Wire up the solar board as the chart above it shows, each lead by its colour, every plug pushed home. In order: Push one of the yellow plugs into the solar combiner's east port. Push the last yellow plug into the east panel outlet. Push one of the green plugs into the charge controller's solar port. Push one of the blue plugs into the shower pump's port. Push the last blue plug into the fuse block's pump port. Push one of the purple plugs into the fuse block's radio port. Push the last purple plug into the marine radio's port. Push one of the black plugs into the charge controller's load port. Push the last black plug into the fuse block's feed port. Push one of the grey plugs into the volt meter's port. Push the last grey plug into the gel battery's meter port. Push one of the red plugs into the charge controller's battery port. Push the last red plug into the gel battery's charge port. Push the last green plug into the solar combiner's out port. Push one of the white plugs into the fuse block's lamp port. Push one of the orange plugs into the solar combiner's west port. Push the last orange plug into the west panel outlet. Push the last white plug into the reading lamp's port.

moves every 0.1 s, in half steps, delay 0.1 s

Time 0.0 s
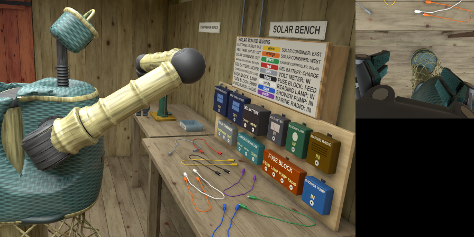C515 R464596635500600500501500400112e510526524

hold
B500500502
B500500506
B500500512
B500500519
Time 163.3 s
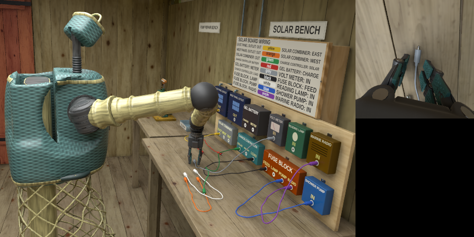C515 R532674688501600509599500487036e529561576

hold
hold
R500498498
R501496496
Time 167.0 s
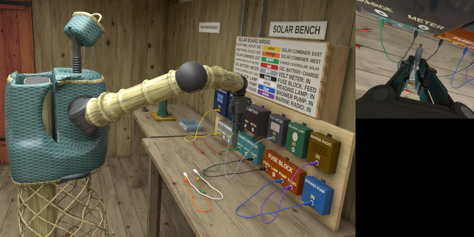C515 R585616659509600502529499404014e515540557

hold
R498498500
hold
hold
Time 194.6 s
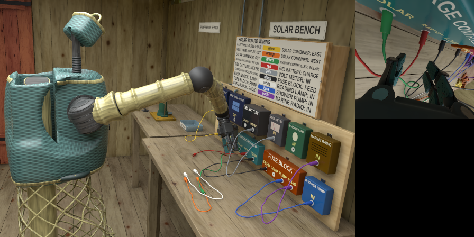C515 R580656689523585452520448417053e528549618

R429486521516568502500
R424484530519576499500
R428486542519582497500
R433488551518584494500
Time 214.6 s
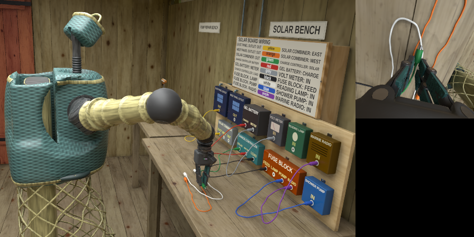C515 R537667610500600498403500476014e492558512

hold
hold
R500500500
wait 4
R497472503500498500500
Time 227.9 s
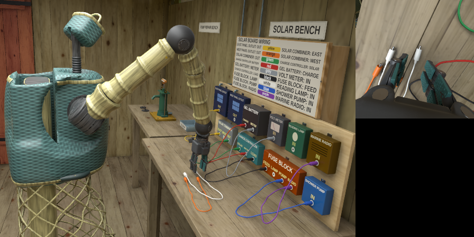C515 R535672653495600508590501544022e505510600

R498520500
R498510500
hold
hold
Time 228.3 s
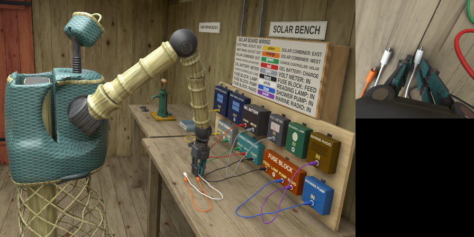C515 R535675653496600508590500544023e506511601

R500502500500498500490
R500502500500498500490
R500502500500500500479
hold
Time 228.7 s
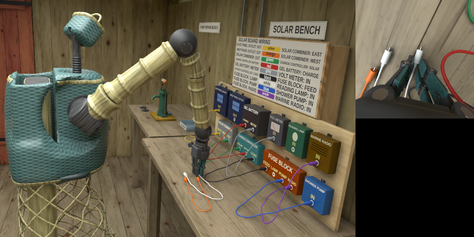C515 R535675653496600508590501544014e506511602

hold
hold
R502488500500498500500
R500466500500494500500
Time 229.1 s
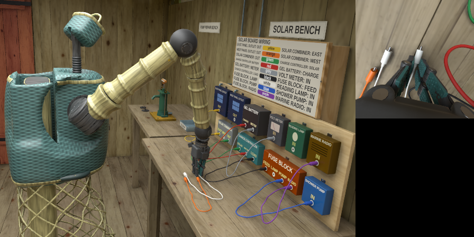C515 R535675653496600508590501544013e506511602

R499446496500478500500
R499436489500456500500
R502432478500436502500
R504428466499422504500
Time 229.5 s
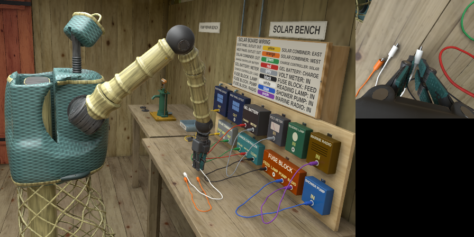C515 R535665652495600507580500560013e502507591

R506428452497414503500e480512382
R507434438498412501500e476514391
R510448428498410501500
R510460418498410501500
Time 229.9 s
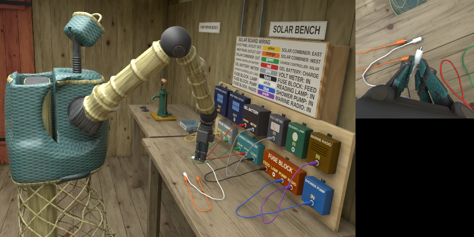C515 R537650641490600501529502596013e498510565

R512474412496410501500
R511484408496410499500
R512490410496412499500
R513494408496410499500e466538413
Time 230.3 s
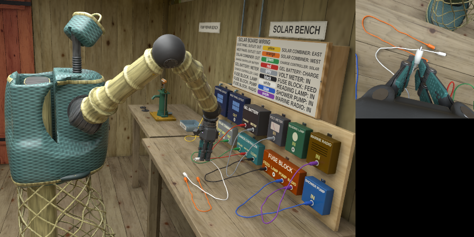C515 R540643620493599493453503588013e490520536

R519500410496410499500e463542416
R525502409497410497500e461550416
R522502431496430499500e469542434
R510502469498466500500e488518474
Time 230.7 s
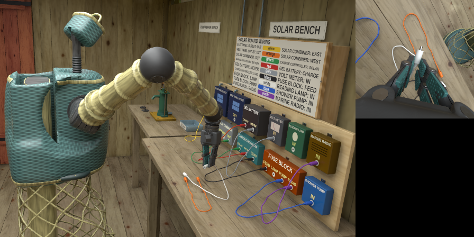C515 R544642600500599489409505541013e482530518

R503502497e498500500
R499498504498500500500e500496502
hold
hold
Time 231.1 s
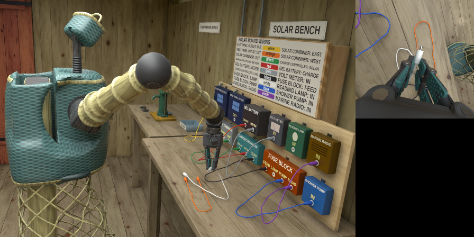C515 R545643598501599488406505533013e482530518

R500502498
R502502500
R520502486498474500500
R545504462499438498500
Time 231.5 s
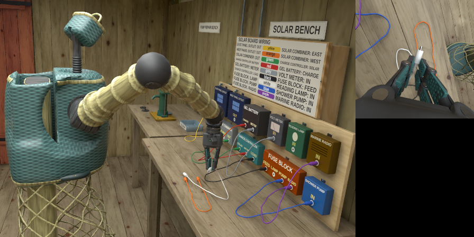C515 R545643598501599489406505533013e482531517

R567512465500418498500
R580520493500414498500
R584520527499410496500
R578518551499410496500
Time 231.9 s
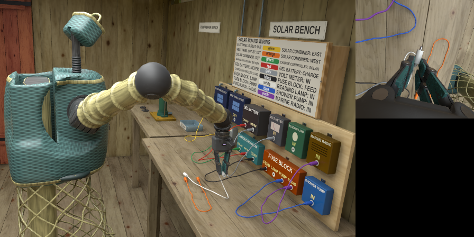C515 R561646593508599492405506469013e486539516

R571514555501412496500
R572516551503412497500
R573518545503416497500
R575522539503418497500
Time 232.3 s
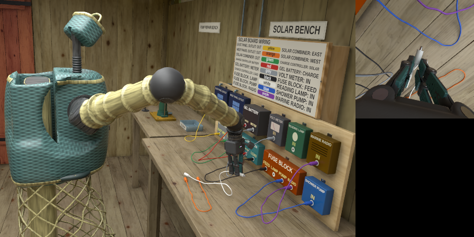C515 R578650604512599500445507417013e497545524

R576524536505418497500
R574522535502418499500
R567518536502424499500
R558514531502440499500
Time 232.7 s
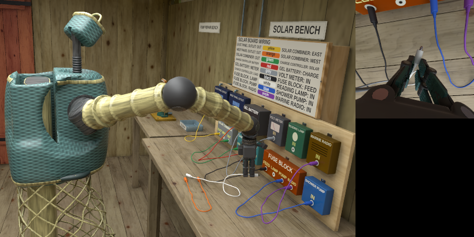C515 R592655610510599508497509400013e505551530

R550512523503458497500
R545512518500480498500
R538512514500494498500
R520504511
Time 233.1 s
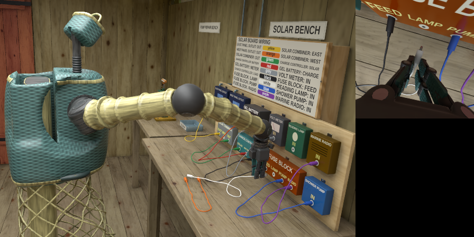C515 R604658615506599512529510405013e513557538

R503498505
hold
hold
hold
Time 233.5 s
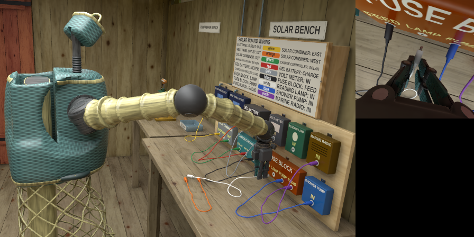C515 R607659617507599513530510405013e514558539

hold
hold
hold
hold
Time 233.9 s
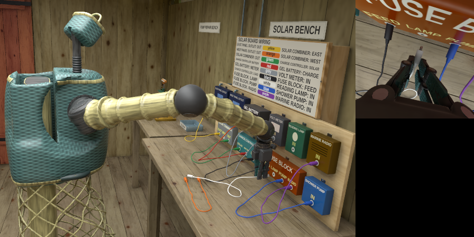C515 R607659617507599513530510405013e514558539

R508498510
R516496517
R517498515
R515500508
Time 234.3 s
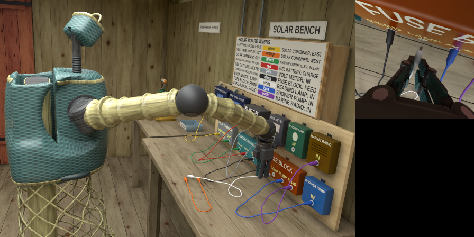C515 R609659619507599513530510405013e516558542

R511498505
R511498505
R511498505
R511498505
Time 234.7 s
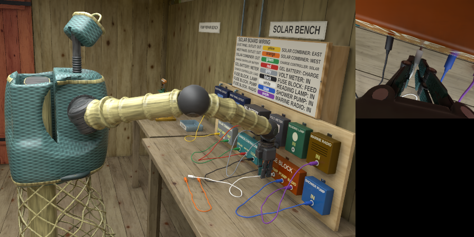C515 R612659620507599513530510405013e518559545

R513498505
R515498506
R511500505
hold
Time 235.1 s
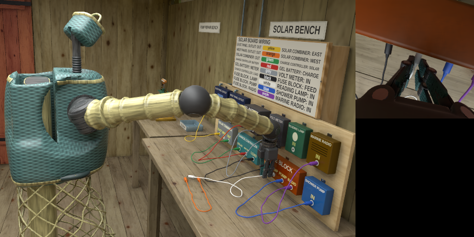C515 R614659620506599513530510405013e519560547

R506500501
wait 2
R510498502
R511498505
R513498505
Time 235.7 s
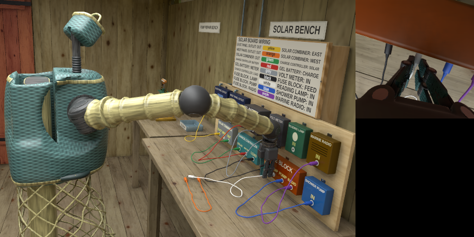C515 R614659620506599513530510405013e519560547

hold
R508500502
R502500500
R500500500
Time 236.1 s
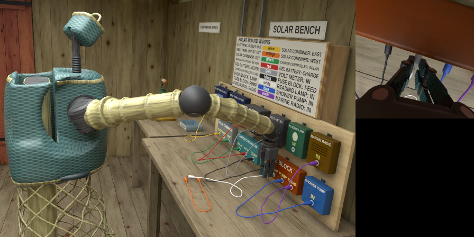C515 R614659620506599512530510405013e519560547

R498498501
R498498501
R498498500
hold
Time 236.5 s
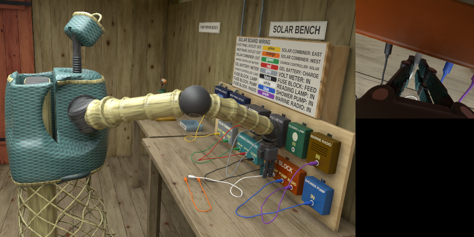C515 R614659620507599513530510405013e519560546

hold
R498498500500502500540
hold
hold
hold
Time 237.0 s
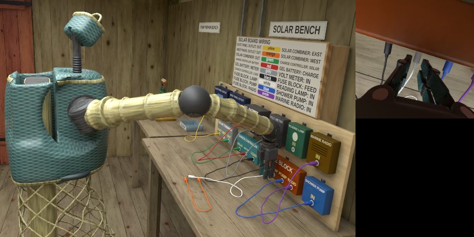C515 R614659620507599513529510405050e518560546

R499500504
hold
R482492498
R454478486e474478465
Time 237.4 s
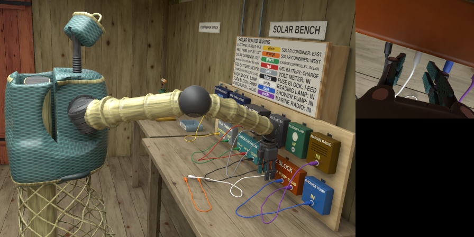C515 R614659620507599513529510405053e518560546

R439470479500506500500e464470454
R441472479500520500500
R448478485500540502500
R452484486498560501500
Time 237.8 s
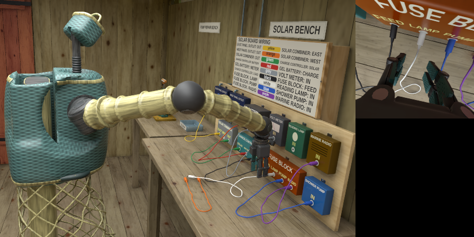C515 R603654616509599512523510403053e511554537

R451484483498572501500
R445482482498578501500
R443482481498582501500
R442486483500586502500e473450501
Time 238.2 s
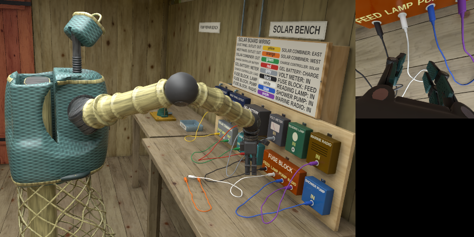C515 R592650613513599505471509405053e505546532

R442488485499586504500
R442486485499586504500
R442486483497586503500
R440490483497588503500
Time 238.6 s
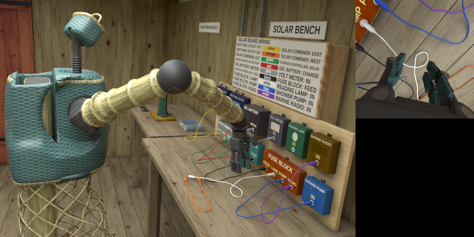C515 R577647608512599495414508449053e497533532

R439492487499588504500
R439492489501586502500
R449494491500570502500e483466510
R474496496500536502500e495480513
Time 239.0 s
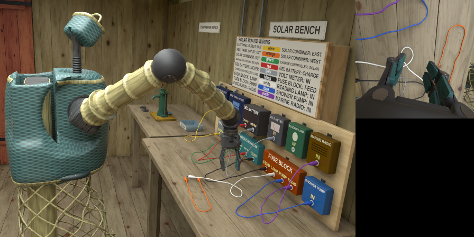C515 R564645605505599489401507512053e492525534

hold
R501502502500500502500
R500500500
R488498499500516500500
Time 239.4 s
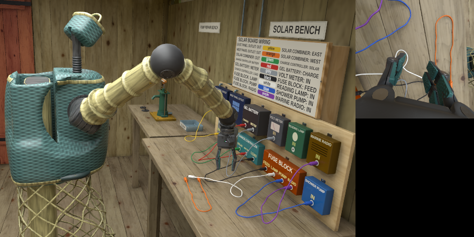C515 R562645604503599488402506521053e492524534

R461498500500550500500
R442500502501578502500
R436500507501586502500
R437504511501586502500
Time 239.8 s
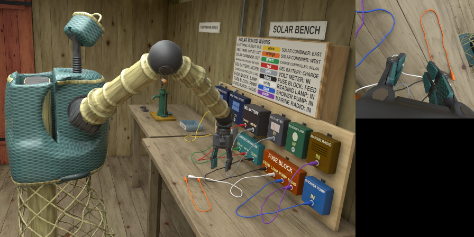C515 R553645604498599489420505560053e489519536

R440508516501586502500e484460529
R443510523501586502500
R445512529502586500500
R449516532502586500500
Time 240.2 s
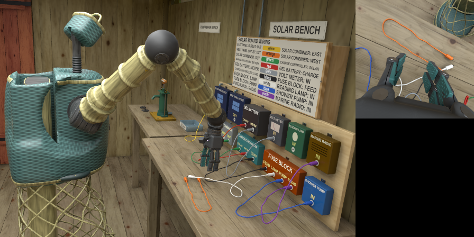C515 R542647608492599493466504594053e487512541

R454518536502588500500
R457522541502586500500
R459524541502586500500e501460579
R460528537502586499500e502460589
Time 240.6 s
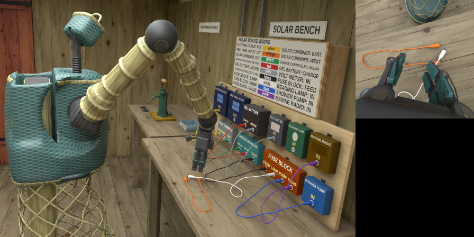C515 R531651615490599501532503595053e486504553

R462532536502586499500e505464596
R467536531502584499500e510478591
R475540525500578498500e516492576
R482540516500564498500e520504559
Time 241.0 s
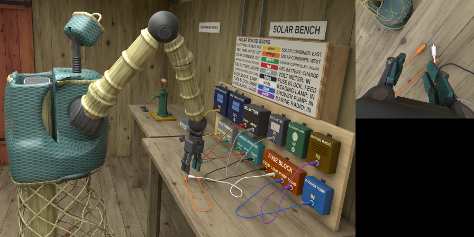C515 R523659623494600507584501555053e487496575

R489536510500548500500e521508547
R495526505502532500500e516508535
Re506502516
hold
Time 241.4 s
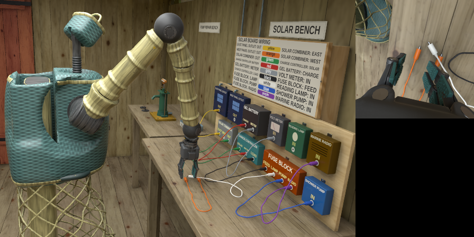C515 R520666626498600509598500519053e491497586

hold
R500500500
hold
hold
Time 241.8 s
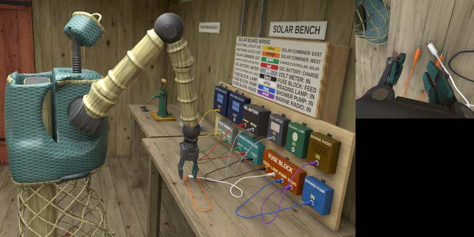C515 R520667626498600509598500518053e491497587

hold
hold
R500516502500502500469
R500534502
R500538502
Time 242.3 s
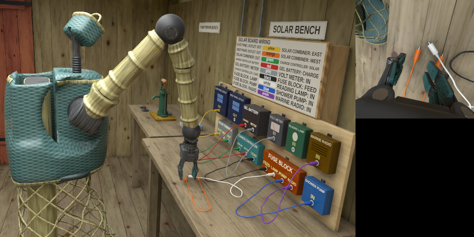C515 R520669626498600510599500517049e493498588

R500530500
R498520500
R498510500
R500504502
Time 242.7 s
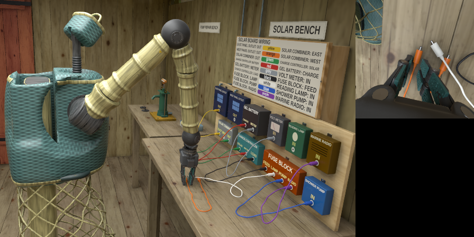C515 R520675626498600509599500517022e498502592

hold
hold
R498502500500500500490
R498502500500500500490
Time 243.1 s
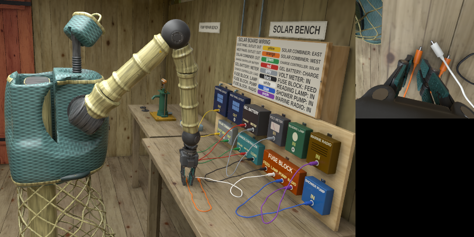C515 R520675626498600509599500517022e498503593

R500502500500500500490
R500502500500500500493
R500502500500500500493
R500502502500500500493
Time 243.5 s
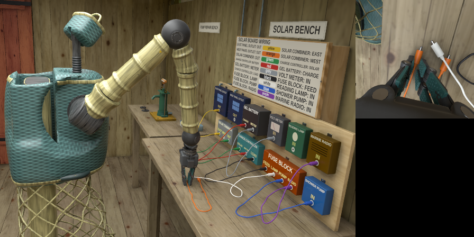C515 R520675626498600509599500517013e498503593

R500488502500498500500
R500462500500496500500
R498432500500486500500
R498410500500474500500
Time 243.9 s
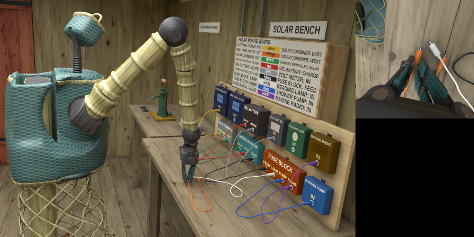C515 R520670626498600509598500520013e495500590

R500402498500466500500
R503402497500462500500
R503402497500462502500
R503402497500464502500
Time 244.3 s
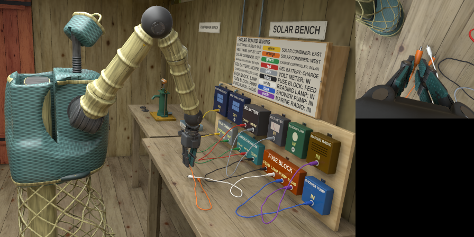C515 R521648625496600509589500545013e480492570

R503402495500464500500
R503402495500462500500
R503402495500462502500
R506402491500464502500
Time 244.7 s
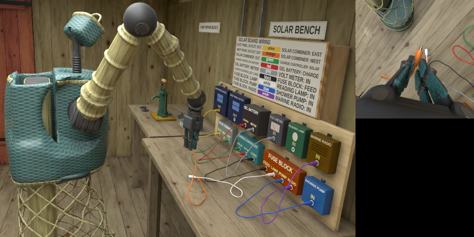C515 R521627624494600507574500568013e467492550

R506410491500466502500e472526431
R504424493500470502500e500558411
R506434493500474500500e515576409
R508432492500474500500e520576422
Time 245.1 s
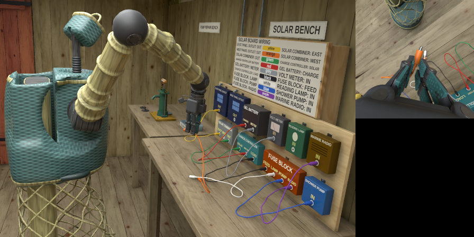C515 R522608622492600505555500584013e461499533

R506418491500470502500e524580430
R506406491498466501500e530584437
R507404487498464500500e536580454
R510404486500462502500e539572467
